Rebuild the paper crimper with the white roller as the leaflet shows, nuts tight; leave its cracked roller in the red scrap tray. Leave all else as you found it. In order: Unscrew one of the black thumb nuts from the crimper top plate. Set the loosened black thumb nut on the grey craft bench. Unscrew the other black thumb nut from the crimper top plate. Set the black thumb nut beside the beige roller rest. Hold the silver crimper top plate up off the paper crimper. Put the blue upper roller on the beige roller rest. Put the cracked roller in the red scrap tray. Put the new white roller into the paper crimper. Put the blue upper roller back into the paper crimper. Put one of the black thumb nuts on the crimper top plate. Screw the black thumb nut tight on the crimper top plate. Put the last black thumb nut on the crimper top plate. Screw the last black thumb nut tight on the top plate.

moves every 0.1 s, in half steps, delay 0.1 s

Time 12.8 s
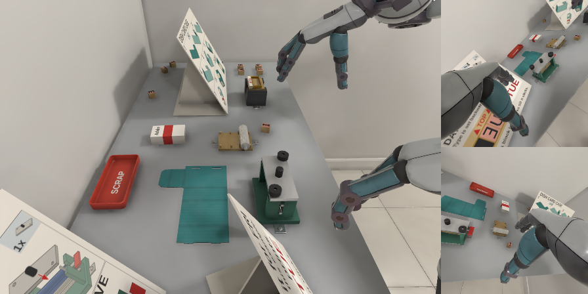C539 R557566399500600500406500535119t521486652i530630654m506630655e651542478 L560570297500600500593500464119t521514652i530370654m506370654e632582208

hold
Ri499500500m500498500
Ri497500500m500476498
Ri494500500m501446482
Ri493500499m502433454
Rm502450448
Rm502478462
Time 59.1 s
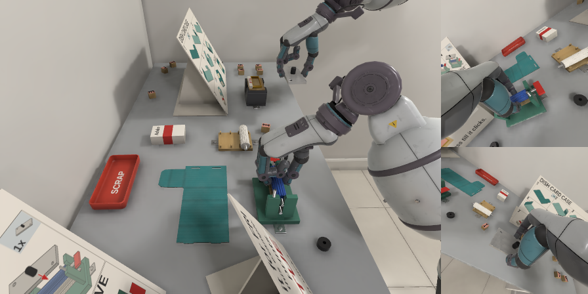C539 R559582448500600500400500498032t522522653i522592654m509556578e689520500 L534604351501600500600499506008t522462653i524421655m509445590e626609279

Lt501482495i502518494m500500496
L500488500m500500496
L500468500m500500496
L500438500m500500496
L501410504e439470510
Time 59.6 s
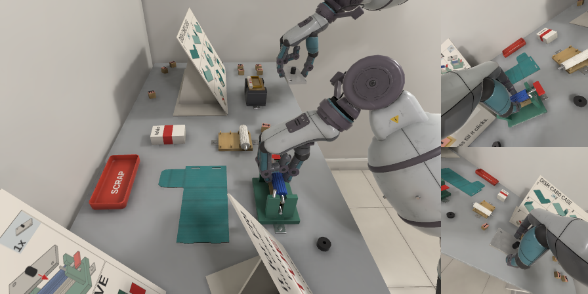C539 R559582448500600500400500498032t522522653i522592654m509556578e689520500 L534598351501600500600499506008t521462653i523422655m509446585e623608281

L489408524t502482495m500500496e414456509
L471436556e411450526
R500500500 L457474584m500500497e416450535
L451498601e431454545
L447510604m500499498e435450539
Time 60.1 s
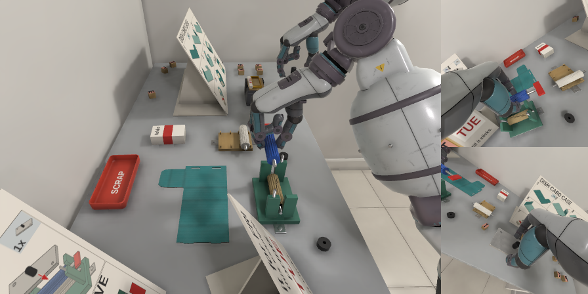C539 R559582448500600500400500498032t522522653i522592654m509556578e689520500 L527585365501600500600499506008t521462653i523422655m509446580e603596288

L449514606e434446537
L449516604e425434526
L447516604e430432534
L445516604e437430541
L447516604e456442560
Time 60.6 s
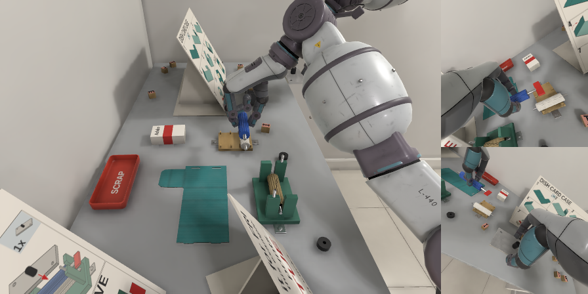C539 R559582448500600500400500498032t522522653i522592654m509556578e689520500 L514589391501600499600499506008t521462653i523422655m509445579e586580298

L456532591e480464563
L469558571e503490552
L481576543
L490574517
L497552504
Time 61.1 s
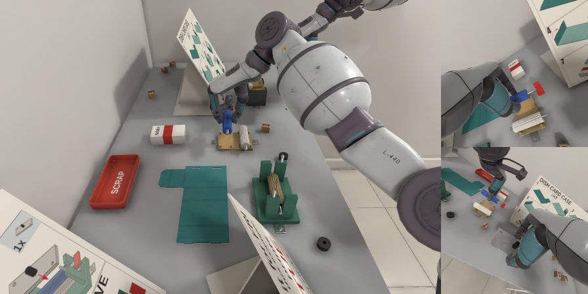C539 R559582448500600500400500498032t522522653i522592654m509556578e689520500 L507603407501600499600499506008t521462653i523422655m509445579e585576309

L500526498
hold
Lt504482495i503517495m500499500
hold
hold
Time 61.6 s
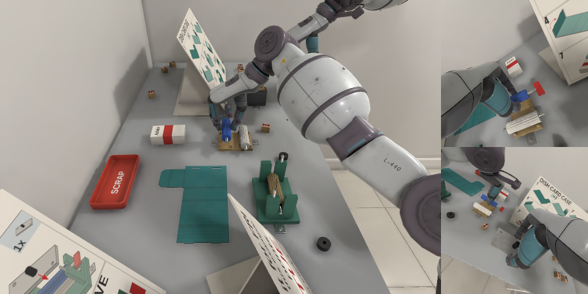C539 R559582448500600500400500498032t522522653i522592654m509556578e689520500 L506606407500600500600500506009t522462653i524422655m509444579e586578308

L500516500500502500500
L498532500500504500500
L498538498500506500500
L498526498
L500514500
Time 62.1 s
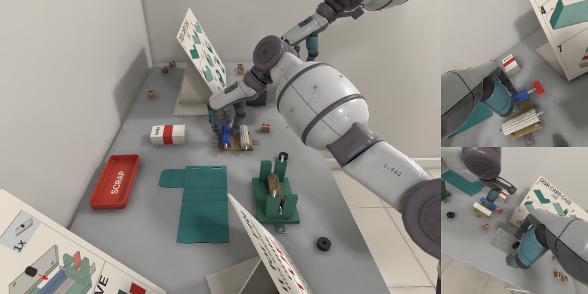C539 R559582448500600500400500498032t522522653i522592654m509556578e689520500 L506612406500600500600500503009t522462653i524422655m509444579e588580307

hold
hold
L500500500
hold
Lt501491498i501509498
Lt500499500i500501500
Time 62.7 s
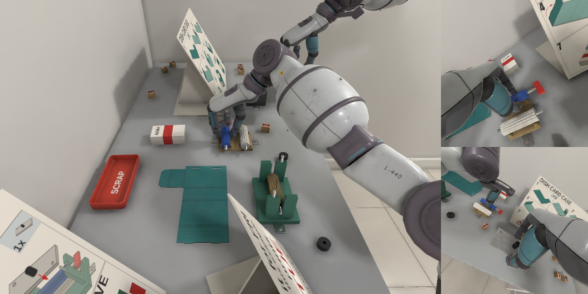C539 R559582448500600500400500498032t522522653i522592654m509556578e689520500 L506613407500600500600500503009t523462653i524422655m509444579e588580307

Lt500501500i500499500
hold
Lt500501500i500499500
hold
Lt500505500i499496500m500500501
Lt500507499i499494499m500501506
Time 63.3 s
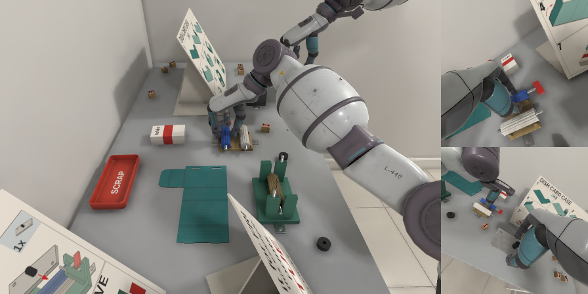C539 R559582448500600500400500498032t522522653i522592654m509556578e689520500 L506613407500600500600500503013t522464654i524419655m509444579e588580307

Lt499506499i499495499m500500507
Lt499502500i499498500m500500507
Lm500500507
Li500501500m500500503
L500484500m500500503
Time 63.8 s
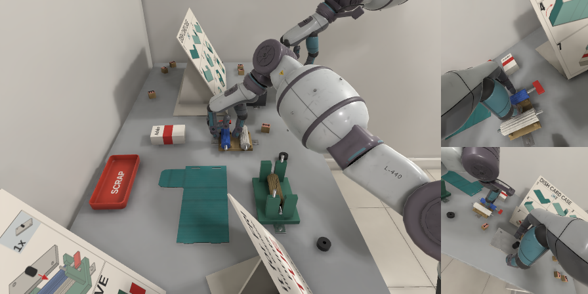C539 R559582448500600500400500498032t522522653i522592654m509556578e689520500 L506613407500600500600500503020t521470653i522414655m509445588e588580307

L500456500m500500502e484484500
L502422498
L503400492m500500502
L514404472
L530432439m500501502e487498447
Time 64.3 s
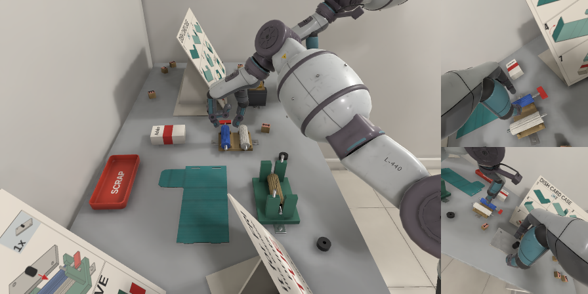C539 R559582448500600500400500498032t522522653i522592654m509556578e689520500 L506597406500600501600500503020t521470653i523415655m509445591e584576306

L543462412e483500405
L547478397500498498500e489504390
L550484392e502512395
L553488394497498496500
L551486396
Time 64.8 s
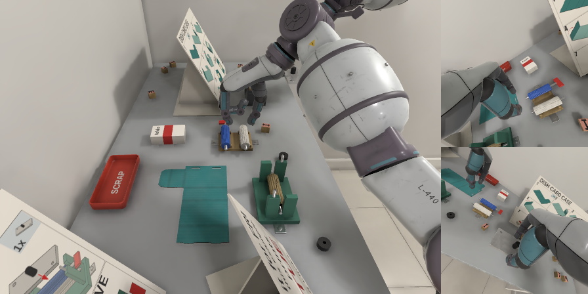C539 R559582448500600500400500498032t522522653i522592654m509556578e689520500 L517588383499600501600500504019t521470653i523415655m509446593e583579282

L551486396498498498500
L551488394
L551490394e528508404
L546508405497498496500e532506409
L536542423e542514418
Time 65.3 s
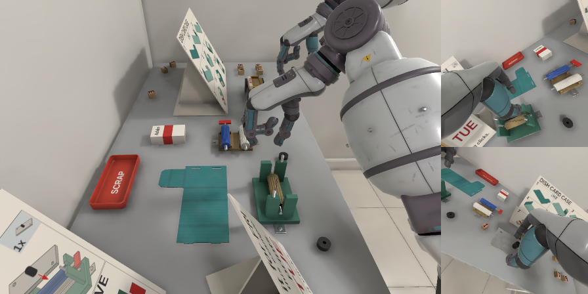C539 R559582448500600500400500498032t522522653i522592654m509556578e689520500 L530585358499600501600501505019t521470653i523415655m509446593e591582258

L524578450e548524437
L511602476e547528457
L501598494e539524475
L500582500e530520486
L500552500e521512491
